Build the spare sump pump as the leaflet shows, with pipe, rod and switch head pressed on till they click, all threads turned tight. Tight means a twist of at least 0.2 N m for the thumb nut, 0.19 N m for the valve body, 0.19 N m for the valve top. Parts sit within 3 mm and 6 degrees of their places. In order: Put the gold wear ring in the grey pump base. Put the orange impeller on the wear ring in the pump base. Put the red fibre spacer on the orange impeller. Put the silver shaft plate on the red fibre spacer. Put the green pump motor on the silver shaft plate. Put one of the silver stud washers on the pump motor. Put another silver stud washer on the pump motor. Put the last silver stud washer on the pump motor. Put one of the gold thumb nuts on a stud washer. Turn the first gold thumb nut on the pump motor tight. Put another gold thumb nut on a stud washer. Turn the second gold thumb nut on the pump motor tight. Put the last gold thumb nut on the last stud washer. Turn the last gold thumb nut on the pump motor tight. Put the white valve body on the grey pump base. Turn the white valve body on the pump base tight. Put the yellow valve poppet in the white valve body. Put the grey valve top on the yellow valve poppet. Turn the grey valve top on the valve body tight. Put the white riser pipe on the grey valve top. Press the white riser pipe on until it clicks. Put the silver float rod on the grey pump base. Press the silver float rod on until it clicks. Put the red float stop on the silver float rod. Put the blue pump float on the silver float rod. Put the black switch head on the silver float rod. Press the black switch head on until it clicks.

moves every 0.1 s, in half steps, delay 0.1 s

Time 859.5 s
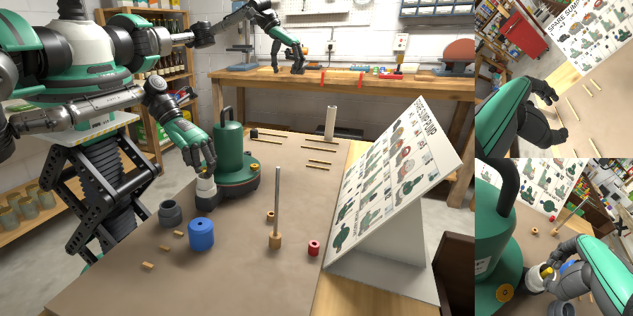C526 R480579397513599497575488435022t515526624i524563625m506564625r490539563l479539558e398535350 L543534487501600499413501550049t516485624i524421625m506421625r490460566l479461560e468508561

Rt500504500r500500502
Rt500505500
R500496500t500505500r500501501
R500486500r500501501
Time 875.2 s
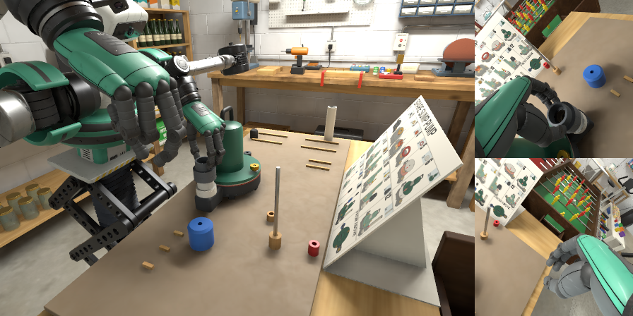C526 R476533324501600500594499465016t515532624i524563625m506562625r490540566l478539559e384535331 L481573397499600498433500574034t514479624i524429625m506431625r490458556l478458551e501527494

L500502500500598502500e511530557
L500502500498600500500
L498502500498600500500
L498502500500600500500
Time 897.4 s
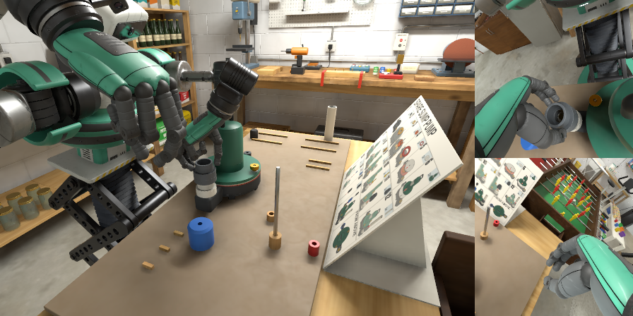C526 R476533324501600500593499465016t515532624i524563625m506562625r490540566l478539559e384535331 L480574397507600507599492508048t514485624i524422626m506422625r490460560l479461555e495536473

L500500500500466500500t501499500r500501503l500499503
L502502500502418500500r500500502l500500502
L504500501500390500500r500500502e534494586
L504498501500384500500r500500502
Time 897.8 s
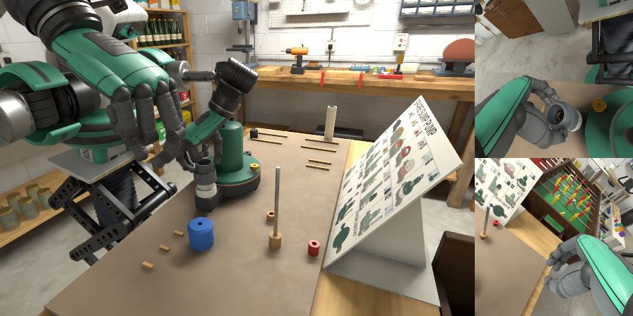C526 R476534324501600500593499465016t515532624i524563625m506562625r490540566l478539559e384536331 L481574397504599511589491545047t515484624i524422626m506422625r490460564l479461559e500536484

L502498500498386500500e517468582
L500500500498388500500r500499501
L500498502498390500500
L500498502500396500500
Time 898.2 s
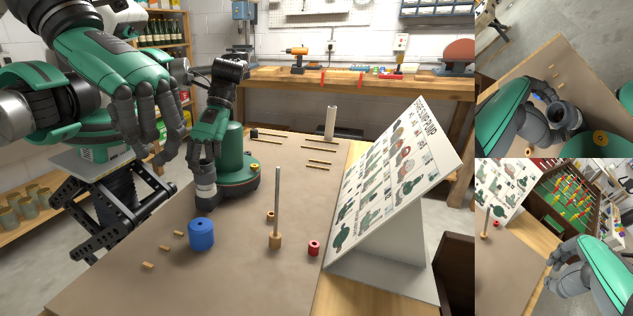C526 R476533324501600500593499465016t515532624i524563625m506562625r490540566l478539559e384535331 L481574397495599510524491597047t515484624i524422626m506422625r490460566l479461559e501528499

L500498500500398500500e487436506
L500500500500396500500
L500498502500394500500
L500500502500388500500e476452449
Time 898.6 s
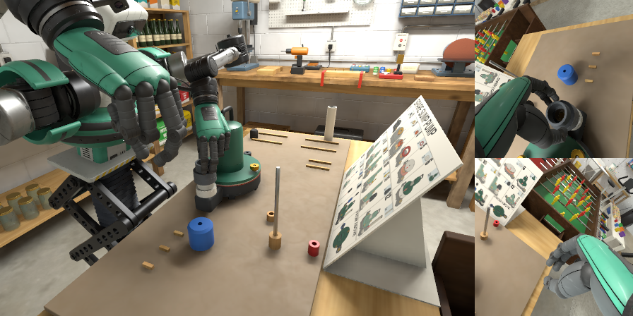C526 R476533324501600500593499465016t515532624i524563625m506562625r490540566l478539559e384535331 L481574397489599504449491586047t515484624i524422626m506422625r490460566l479461559e498516497

L500500502500394500500t500497500i500504500m500503500
L500500500500436498500t500495500i500505500m500505500
Li500505500m500505500
L500498502502496500500t500500501i500506500m500505500
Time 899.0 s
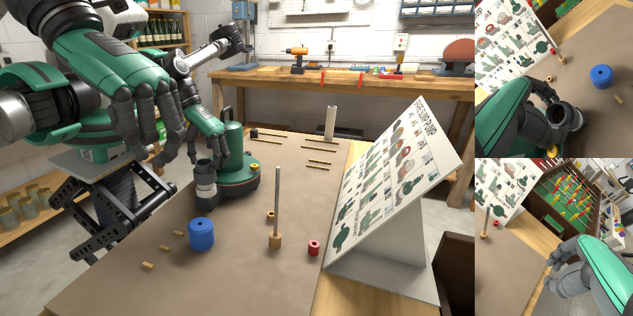C526 R476533324501600500593499465016t515532624i524563625m506562625r490540566l478539559e384535331 L481574396489599496410492543041t515482624i524426626m506425625r490460566l479461559e495511488

Lt500501500i500506500m500505500
Li500501500m500505500
L498500500m500505500
Lt500490499i499506499m500503499
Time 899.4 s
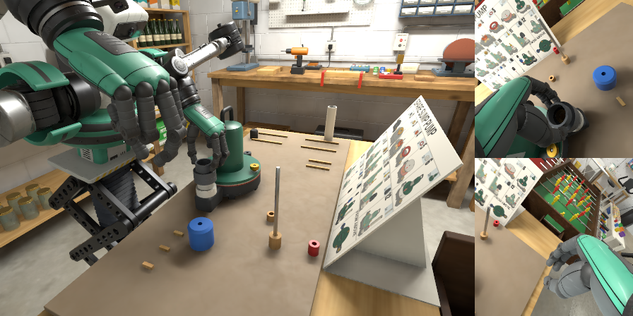C526 R476533324501600500594499465016t515532624i524563625m506562625r490540566l478539559e384535331 L481574396489599497410492542039t515483624i524428626m506430626r490460566l479461559e495511488

Lt502478495i498512497m500508496r500500497l500499498
Lt503467491i498518495m499514494l501500497
L498500500500510502500i498518495m499515494r500500497l501499497
L498500500500546502500t502476494i498515496m500512496r500500497l501499498
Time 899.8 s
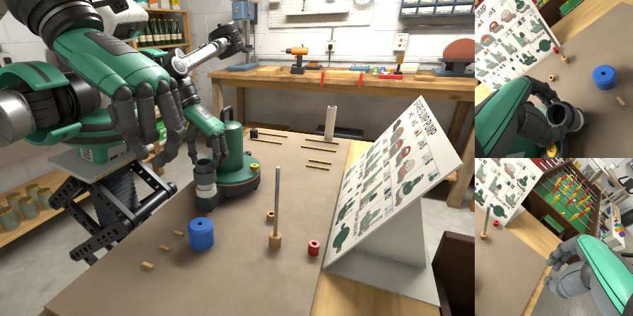C526 R476533324501600500593499465016t515532624i524563625m506562625r490540566l478539559e384535331 L481574396489599497411491545034t515480624i524429626m506431625r490460563l479461557e495511488

L498500498500582500500t502475493i498516496l501500498e522528551
L498500500500598500500t502473492m500513495r500500497l500500498
L496500501500602502500t503469491i497518495m500515495r500500497l500500498e519538544
L496500501500602502500t503467489i497521494m499517493l500500498
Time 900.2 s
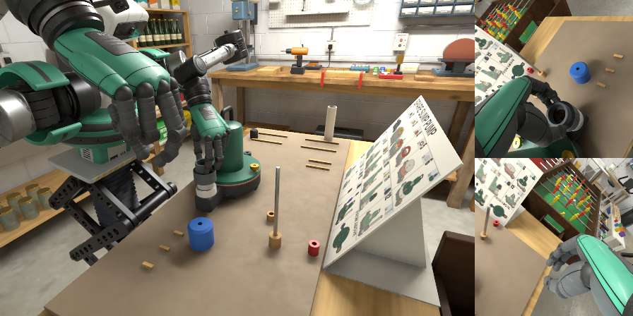C526 R476534324501600500593499465016t515532624i524563625m506562625r490540566l478539559e384535331 L481574396490599505458491590034t515479624i525429626m506430625r491460560l479460554e499518498

L496500501498602500500r499499497l500499498
L496500503498600500500
L496500503500600502500l500499499
L496500503502602502500
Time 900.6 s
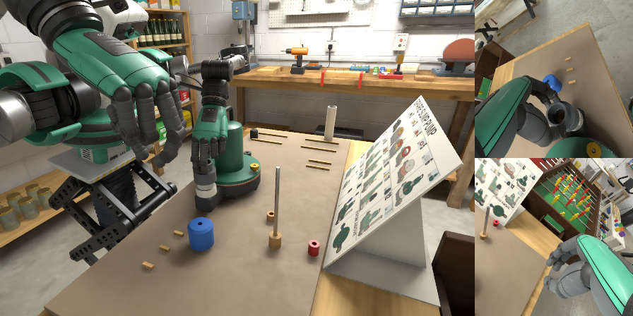C526 R476533324501600500593499464016t515532624i524563625m506562625r490540566l478539559e384535331 L481574396496599510531492595034t514479624i525429626m505430625r490459557l479459552e502530497

L496498503500594500500r500499499l500499499e494530446
L497498505500556500500
hold
hold
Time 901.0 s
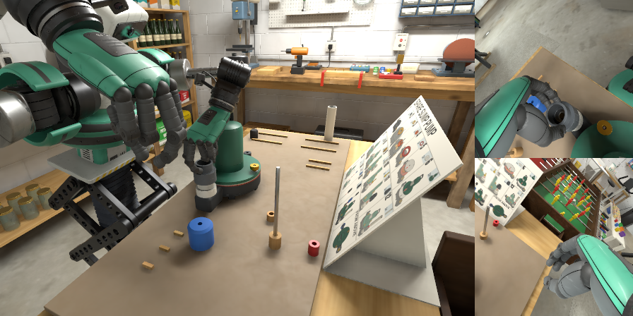C526 R476534324501600500593499465016t515532624i524563625m506562625r490540566l478539559e384535331 L481574396501599510568492573034t514479624i525429626m505430625r490458556l478458551e501534489

L499498504500506500500t505467489r500498499
L499500504502532500500
L499500504502558500500
L499500504502572500500
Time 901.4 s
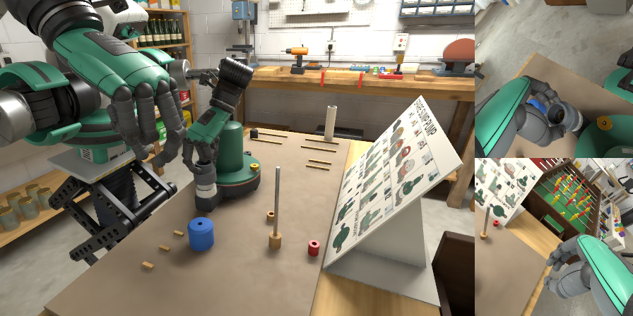C526 R476533324501600500593499465016t515532624i524563625m506562625r490540566l478539559e384535331 L481574396503599510583492555034t514479624i525429626m505430625r490457556l478458551e500536484

L499500504502570500500e479500445
L499500504502544500500
hold
hold
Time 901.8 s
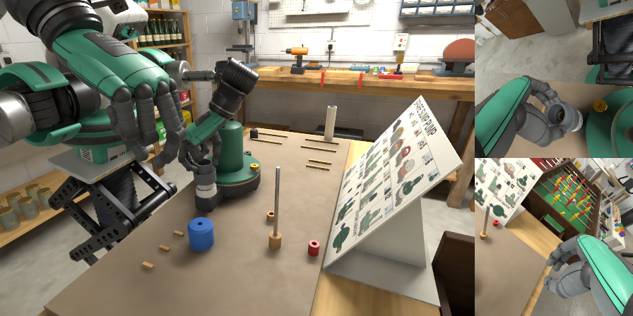C526 R476534324501600500593499465016t515532624i524563625m506562625r490540566l478539559e384536331 L480574396506599508597492525034t514479624i525429626m505430625r490457556l478458551e497536476

L501500506500500500500
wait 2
Lt504475493i497516496m501513496
Lt501491499i499505499m500504499
Lt500501500i500499500m500499500
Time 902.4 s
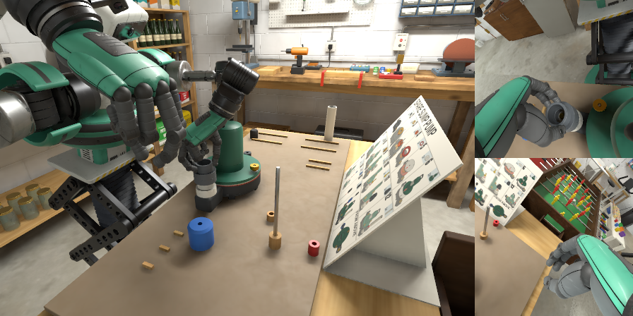C526 R476533324501600500593499465016t515532624i524563625m506562625r490540566l478539559e384536331 L480574396505600508597493524036t513480624i525428626m505429625r490457556l478458551e497536476

L501500504t500501500
Lt501501500i500498500m500498500
Lt501502500i500498500m500498500
Lt501505500i500494500m500495500r500501501l500501501
Lm501493500r500501502l500500503
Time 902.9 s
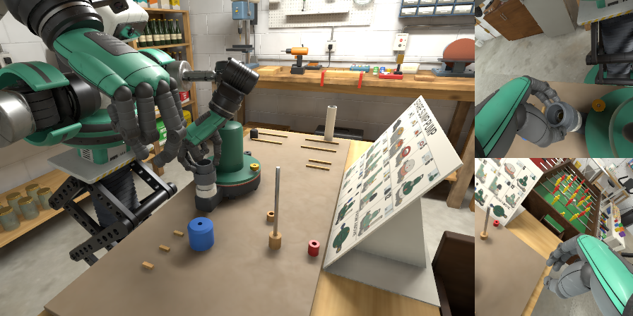C526 R476533324501600500594499465016t515532624i524563625m506562625r490540566l478539559e384536331 L481574397506599508597493525042t514483624i525425626m505426625r490457556l478458551e497536477

Lt501502500i499497500r500502506l500501503
Lm501498500r500501504l501502506
L500498500500492500500m501501500r500502506
L502498500500454498500r500501505l500500503
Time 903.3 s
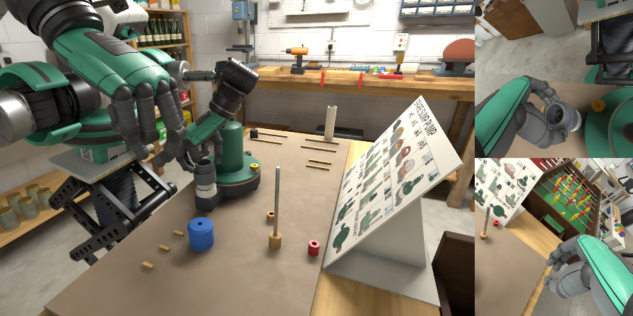C526 R476533324501600500593499465016t515532624i524563625m506562625r490540566l478539559e384536331 L481574397505599509596492527048t515485624i524422626m506421625r490459562l479461557e497536477

L502500500500414498500l500500502e524492565
L502500500500396500500
L502498502500392502500r500500501e516470576
L502498500498394500500l501500501
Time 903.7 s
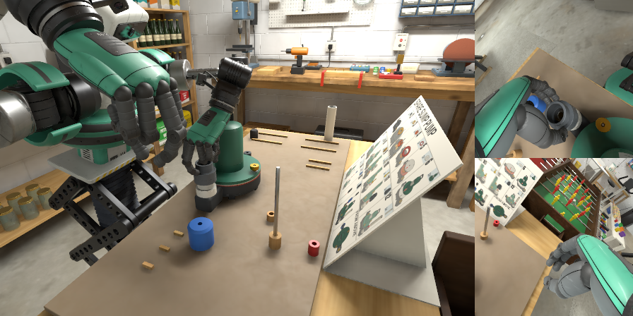C526 R476533324501600500594499465016t515532624i524563625m506562625r490540566l478539559e384536331 L481574397499599512555491583048t515485624i524422626m506422626r490460565l478461559e501533492

L502498500498396500500
L500498502500398500500e493442531
L500498502500400500500
L500498502500400500500
